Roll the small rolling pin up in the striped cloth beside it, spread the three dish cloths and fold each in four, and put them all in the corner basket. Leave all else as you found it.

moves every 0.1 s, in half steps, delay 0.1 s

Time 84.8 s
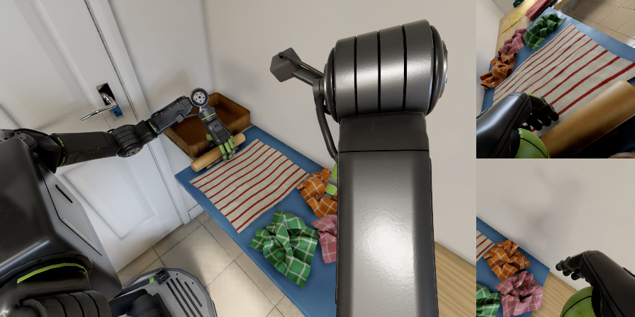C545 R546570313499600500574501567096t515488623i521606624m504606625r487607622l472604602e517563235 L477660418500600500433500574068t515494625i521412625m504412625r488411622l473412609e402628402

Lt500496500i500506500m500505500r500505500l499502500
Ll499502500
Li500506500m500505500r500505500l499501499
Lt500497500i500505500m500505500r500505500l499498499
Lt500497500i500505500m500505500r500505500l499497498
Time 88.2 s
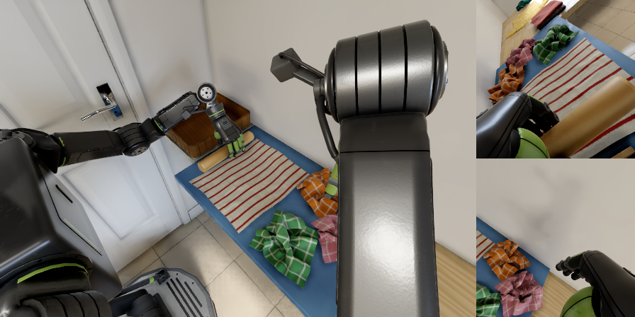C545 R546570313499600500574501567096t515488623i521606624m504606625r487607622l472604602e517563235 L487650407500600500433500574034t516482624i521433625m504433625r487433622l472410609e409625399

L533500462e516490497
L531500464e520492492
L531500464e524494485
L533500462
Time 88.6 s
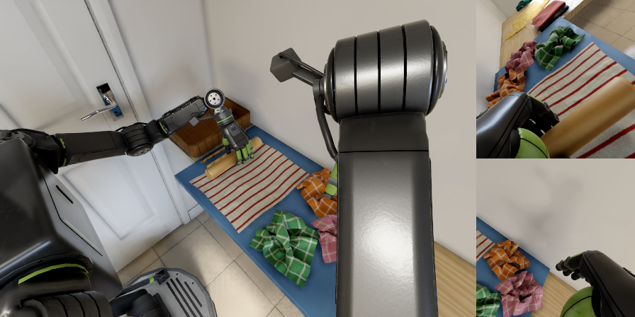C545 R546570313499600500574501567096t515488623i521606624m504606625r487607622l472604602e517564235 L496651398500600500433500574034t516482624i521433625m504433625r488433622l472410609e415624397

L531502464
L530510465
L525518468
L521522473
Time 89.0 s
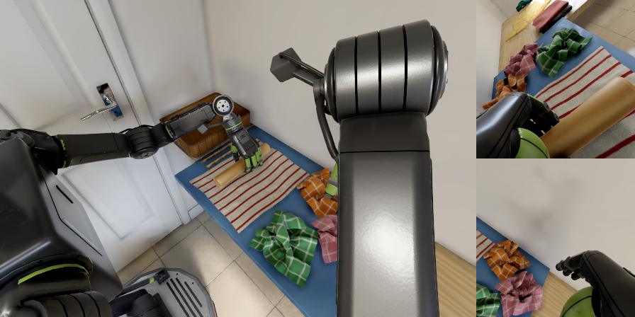C545 R546570313499600500574501567096t515488623i521606624m504606625r487607622l472604602e517564235 L502653392499600500433500574034t516482624i521433625m504433625r488433622l472410609e419623393

L516522478
L508522488
L502518494t498482497
L497510501
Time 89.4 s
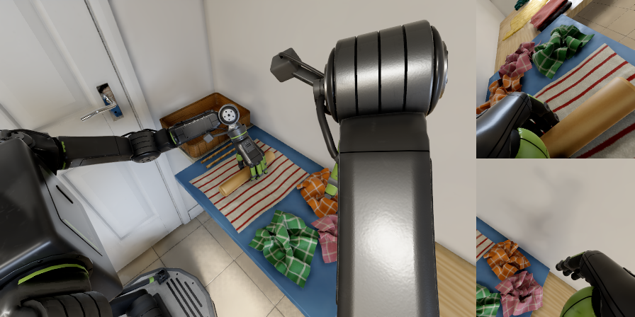C545 R546570313499600500574501567096t515488623i521606624m504606625r487607622l472604602e517564235 L506659388499600500433500574034t516482624i521433625m504433625r488433622l472410609e421625390

hold
L496496501
hold
hold
L498498499
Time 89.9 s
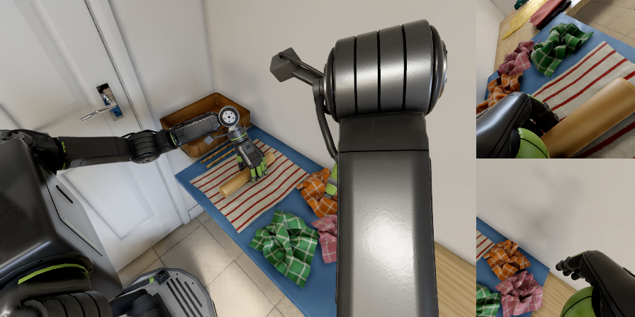C545 R546570313499600500574501567096t515488623i521606624m504606625r487607622l472604602e517564235 L506660388500600500433500574034t515482625i521433625m504433625r488432622l472410609e421625390

L498500499
L498500499
hold
hold
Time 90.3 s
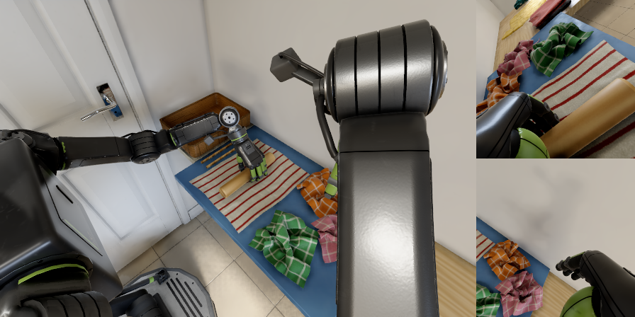C545 R546570313499600500574501567096t515488623i521606624m504606625r487607622l472604602e517564235 L506660388500600500433500574034t515482625i521433625m504433625r488433622l472410609e421625390

hold
L496498501t499491498i500504499m500502499r500502499
Lt500501500i500501500m500501500r500501500
Lt500502500i500498500m500498500r500498500l500498499
Lt500503500i500495500m500495500r500495500l500496498
Lt500508500i500486500m500486500r500486500l500492497
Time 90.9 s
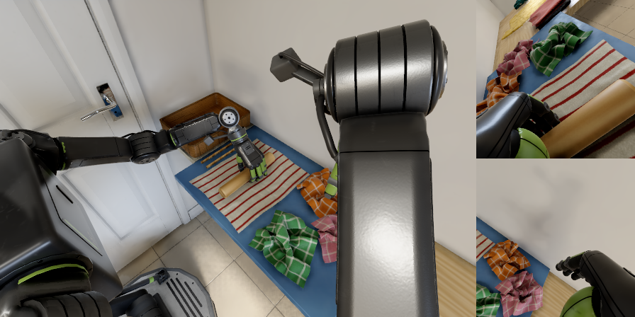C545 R546570313499600500574501567096t515488623i521606624m504606625r487607622l472604602e517564235 L505660388500600500433500574038t515484625i521432625m504432625r488432622l472410609e421625390

L498496499t500511500i500484500m500485500r500484500l500493497
Lt500505500i500489500l499494498
Ll500499500
Lt500498500l500502501
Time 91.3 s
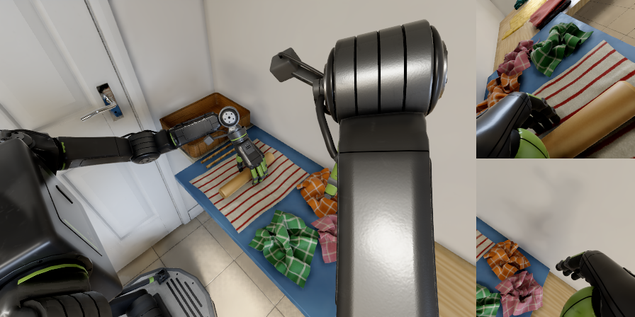C545 R546570313499600500574501567096t515488623i521606624m504606625r487607622l472604602e517564235 L506660388500600500433500574062t515493625i521416625m504416625r488415622l472404607e421625390

Ll500506502
Lt500499500l500507502
Ll499504501
Ll500503501
Ll500502500
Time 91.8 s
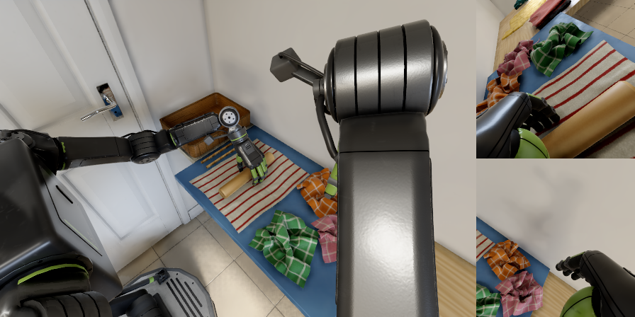C545 R546570313499600500574501567096t515488623i521606624m504606625r487607622l472604602e517564235 L506660388500600500433500574061t515491625i521416625m504416625r488415622l472413609e421625390

hold
L496490501
L496478501
L498462499
L498450499
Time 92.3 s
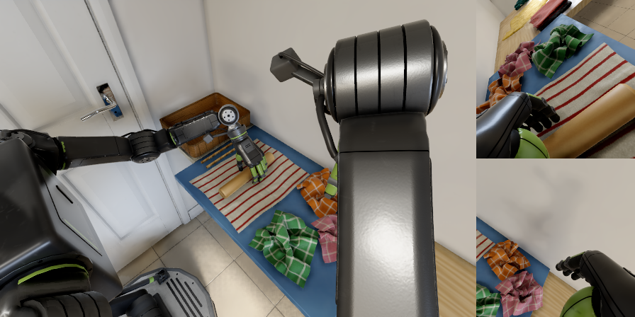C545 R546570313499600500574501567096t515488623i521606624m504606625r487607622l472604602e517564235 L505657388500600500433500574061t515491625i521416625m504416625r488415622l472413609e421625390

L499448510503500497500
L498458527504498493500
L498470533506500494500
L498480531506500494500
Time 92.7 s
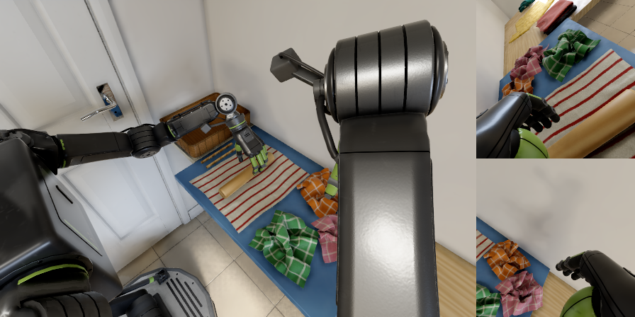C545 R546570313499600500574501567096t515488623i521606624m504606625r487607622l472604602e517564235 L506648392503600502432500574061t515491625i521416625m504416625r488415622l472413609e422621392

L500488521
hold
hold
hold
hold
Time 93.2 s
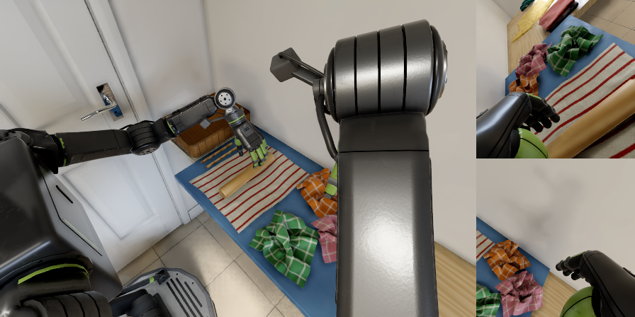C545 R546570313499600500574501567096t515488623i521606624m504606625r487607622l472604602e517564235 L506646395505600505432500574061t515491625i521416625m504416625r488415622l472413609e421619394

L496500513503500497500t500489500i500512500m500512500r500511500l500513500
L497500528506500494500r500512500
L498500546507500490500t500489500i500511500m500511500r500511499l500505500
L499500554511500487500t500497500l500502500
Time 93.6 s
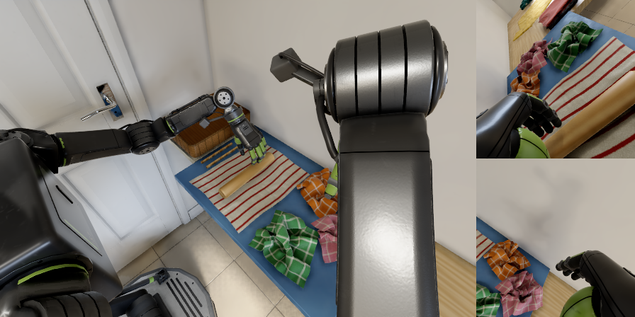C545 R546570313499600500574501567096t515488623i521606624m504606625r487607622l472604602e517564235 L506647399508599508432500574041t515482625i521426626m504426625r488425622l472425609e421619395

L498502558511500487500t500497500r500502500
L498502558511500487500t500497499i500503499m500501499
L499506556511500487500t500498500i499500500m500500499
L500514552512500489500i500499500m500499500
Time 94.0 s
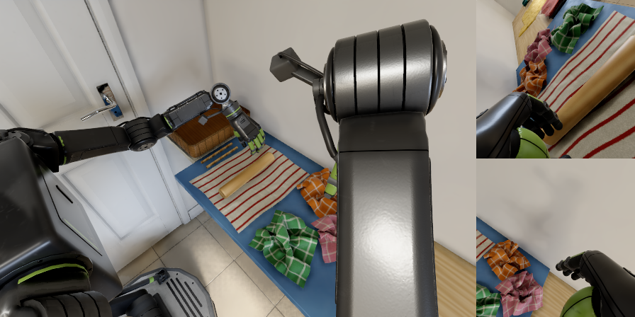C545 R546570313499600500574501567096t515488623i521606624m504606625r487607622l472604602e517564235 L507648413518597516432501574033t515477624i521430625m504429625r488428622l472426609e418618398

L504528545509500492500
L507536538m500500501
L506532527503500497500
L505522518503500497500
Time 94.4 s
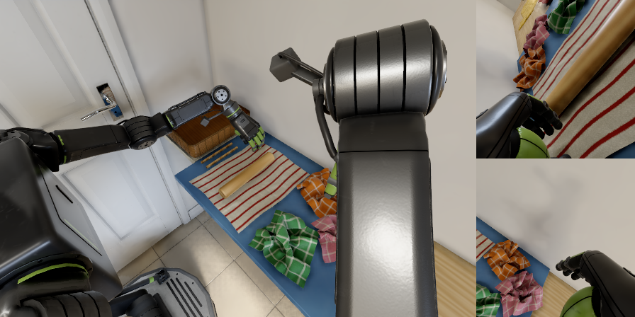C545 R546570313499600500574501567096t515488623i521606624m504606625r487607622l472604602e517564235 L509655422522595520433500574034t515478625i521428625m504429626r488428622l472426609e419616398

L499510508
L497500503
hold
hold
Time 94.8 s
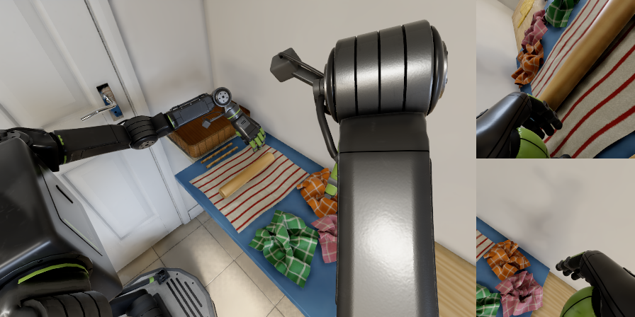C545 R546570313499600500574501567096t515488623i521606624m504606625r487607622l472604602e517564235 L509656423522595521432500574034t515478625i521428625m504429626r488428622l472426609e419616398

hold
R497500503
R493506508503498503500
R490512518506498508500
R485520527509498511500
R480528538512496516500
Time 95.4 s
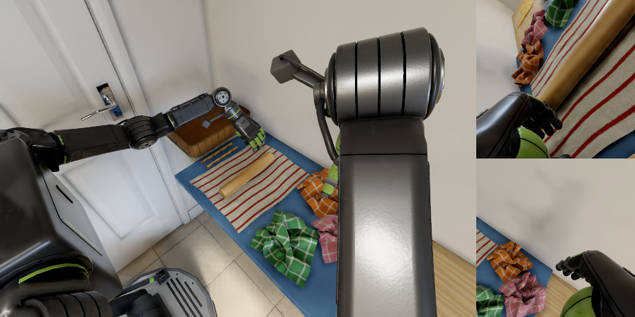C545 R546572315497600502574501568096t515488623i521606624m504606625r487607622l472604602e517564235 L509656423522595521432500574034t515478625i521428625m504429626r488428622l472426609e419616398

R475532545514496521500
R469538551517496526500
R461544555519498531500
R456548559523500539500
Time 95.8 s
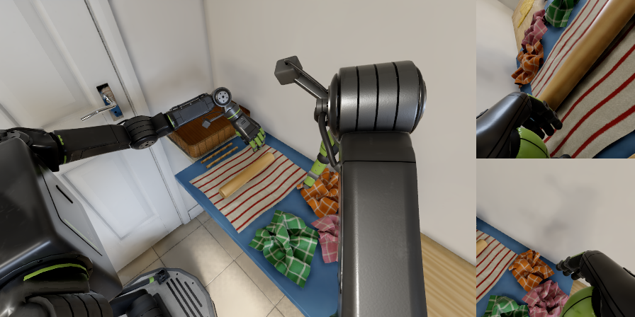C545 R539580326478597513571506570096t515488623i521606624m504606625r487607622l472604602e519569238 L509656423522595521432500574034t515478625i521428625m504429626r488428622l472426609e419616398

R451548562525502546500
R446548563525504552500e506528506
R442546563525508559500e506532506
R442542563525514567500
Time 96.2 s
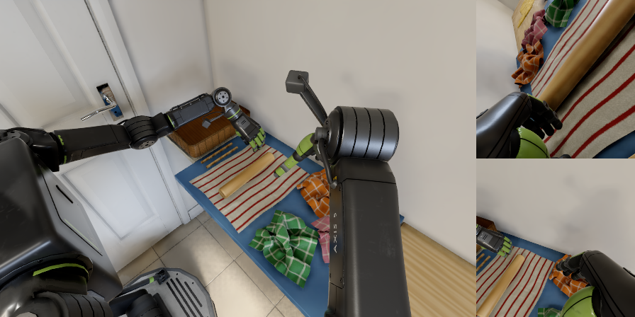C545 R529590339451583527568517571096t515488623i521606624m504606625r487607622l472604602e521574239 L509656423522595521432500574034t515478625i521428625m504429626r488428622l472426609e419616398

R445538560525518573500
R453536556523524581500
R465534552519530586500
R479536546516536593500
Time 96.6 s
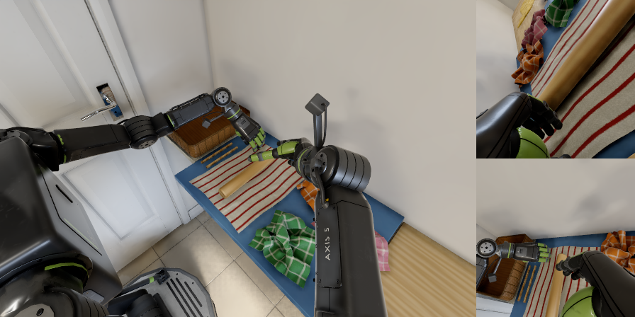C545 R516597354421534550561544566096t515488623i521606624m504606625r487607622l472604602e522587240 L509656423522595521432500574034t515478625i521428625m504429626r488428622l472426609e419616398

R494544540513542599500
R511556533508548601500
R528568524503552604500
R539562521504554600500
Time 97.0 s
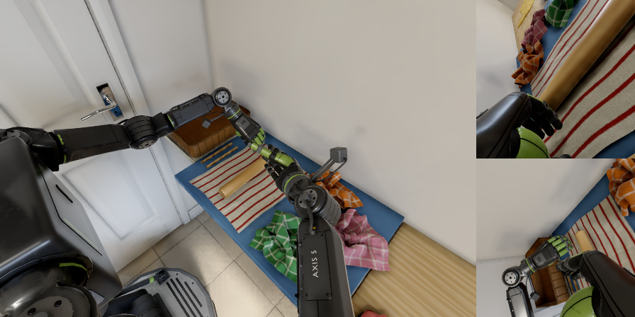C545 R516604362433481572540573556096t515488623i521606624m504606625r487607622l472604602e521596239 L509656423522595521432500574034t515478625i521428625m504429626r488428622l472426609e419616398

R543518530514552580500
R542462545522550555500
R539434548524548543500e509514545
R537436541523546541500e508516549
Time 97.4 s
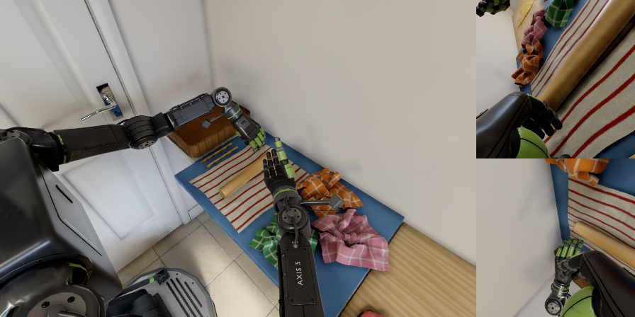C545 R529605371492445583511582556096t515488623i521606624m504606625r487607622l472604602e520606245 L509656423522595521432500574034t515478625i521428625m504429626r488428622l472426609e419616398

R536458531514544542500e504520552
R531470522509542545500e503518551
R522494516500540546500e500520552
R512510510493536548500e498518552
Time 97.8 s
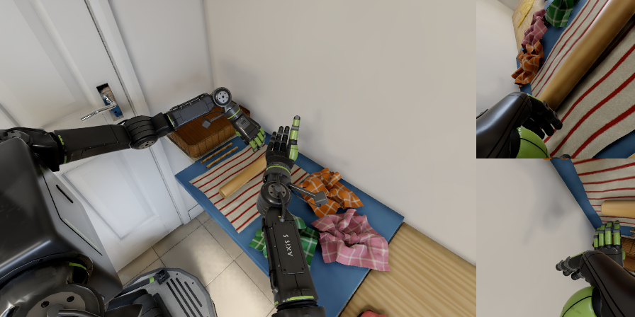C545 R538598377537442573504579561096t515488623i521606624m504606625r487607622l472604602e520610255 L509656423522595521432500574034t515478625i521428625m504429626r488428622l472426609e419616398

R499528508489534555500e496520551
R490546512491530573500
R481564519497528594500
R469570524500528605500e492510565
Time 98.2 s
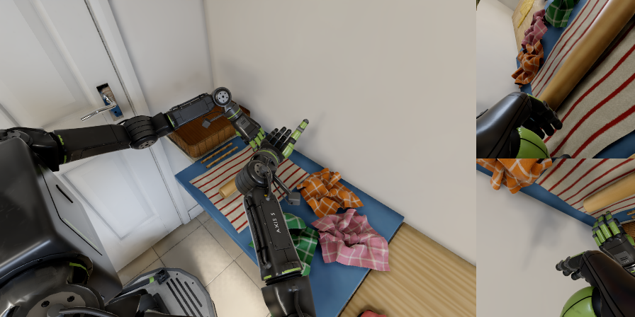C545 R540607379574474563479579557096t515488623i521606624m504606625r487607622l472604602e519614267 L509656423522595521432500574034t515478625i521428625m504429626r488428622l472426609e419616398

R449568522499526607500e491506562
R433558519497526602500e487504559
R419548516492524596500e486504556
R408538511487522588500e485502554
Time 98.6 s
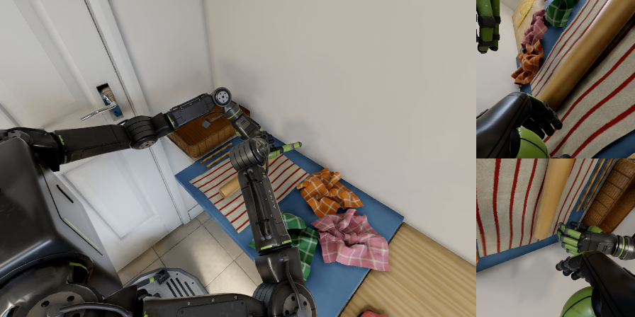C545 R529624383580538546441548565096t515488623i521606624m504606625r487607622l472604602e516615280 L509656423523595521432500574034t515478625i521428625m504429626r488428622l472426609e419616398

R404528505483520581500e484504550
R405516501481516574500e483502545
R407508495479514567500e485502541
R412498493479512558500e484502537
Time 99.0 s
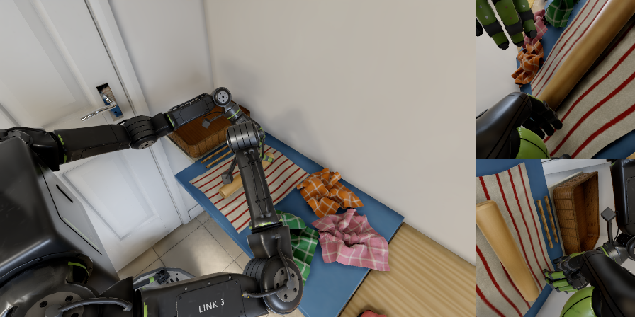C545 R510631383554578530431521569096t515488623i521606624m504606625r487607622l472604602e514616287 L509656424522595521432500574034t515478625i521428625m504429626r488428622l472426609e419616398

R419492491480510550500e485500533
R428488490480506544500
R437486488480504538500
R447486487482504530500
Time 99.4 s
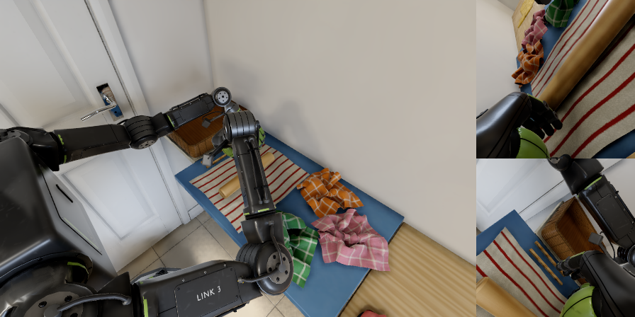C545 R491631381522597513431505573096t515488623i521606624m504606625r487607622l472604602e511616294 L509656424523595521432500574034t515478625i521428625m504429626r488428622l472426609e419616398

R457486489486502525500
R470488490490502518500
R479490493492500512500
R487494496496500507500
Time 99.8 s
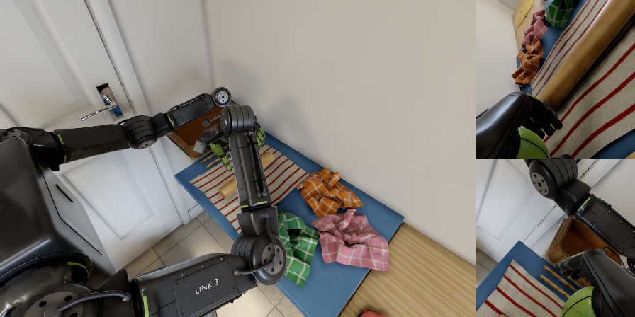C545 R481628378503600502433500574096t515488623i521606624m504606625r487607622l472604602e509616298 L509656424523595521432500574034t515478625i521428625m504429626r488428622l472426609e419616398

L499498497
R499498497
hold
hold
hold
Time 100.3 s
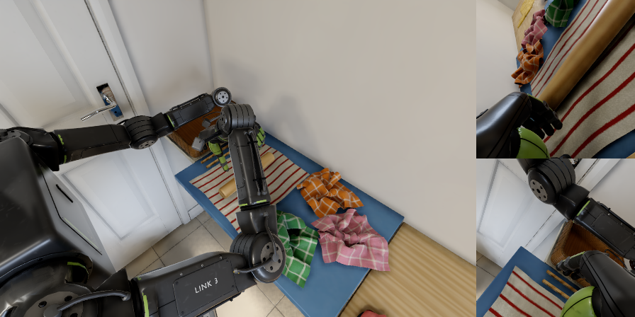C545 R480628378500600500433500574096t515488623i521606624m504606625r487607622l472604602e508616299 L509656423523595521432500574034t515478625i521428625m504429626r488428622l472426609e419616398

hold
R499496497
R499496496
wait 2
Rt500501500i500499500m500499500r500499500l500499500
R495504503t500512501i500488501m500488500r500488500l500491505
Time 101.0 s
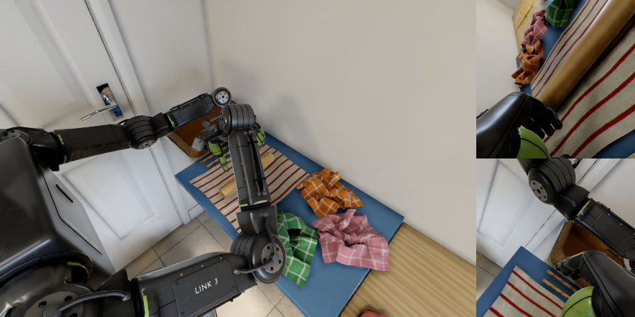C545 R480628378500600500433500574096t515488623i521606624m504606625r487607622l472604602e508616298 L509656423523595521432500574034t515478625i521428625m504429626r488428622l472426609e419616398

R492510506t500511501i500487501 L499498497
R489516507t500514501i500487501m500488500r500489500 L499500497
R489520509t500513500i500488500m500488500r500488500l501490503 L499502497499500497500
R486524512t500513500i500489500m500488500r500488500l501489502 L499502497
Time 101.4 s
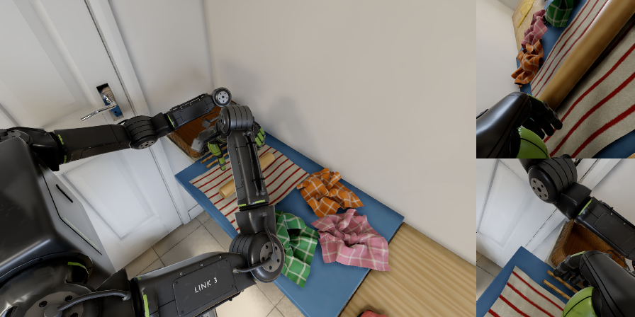C545 R478630379500600500433500574075t515502625i521591626m504593625r488593622l472595607e507618299 L509657423523595521432500574034t515478625i521428625m504429626r488428622l472426609e419616397

R486524512t500512500i500490500m500488500r500488500l500488501 L498502499
R488522513t500511500i500489500m500488500r500488500l500491500 L499502497
R488522511502500501500t500510500i500490500m500489500r500489500l500490500 L499502497
R486522510t500503500i500494500m500495500r500495500l500495500 L497502497
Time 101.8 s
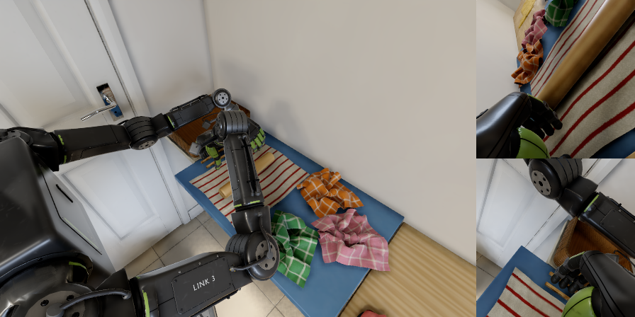C545 R476636382500600500433500574045t515517625i521576626m504577625r488577622l473580609e505620301 L509658423524595520432501574034t515478625i521428625m504429626r488428622l472426609e419617397

R486524510t500502500i500497500m500496500r500496500l500497500 L497502497498500499500
R488522513i500498500m500499500l500498500 L499502497
R488522511t500508499i500494499m500497500 L499502497
R488522511501500503500t500503499i500498499l500499500 L499500497
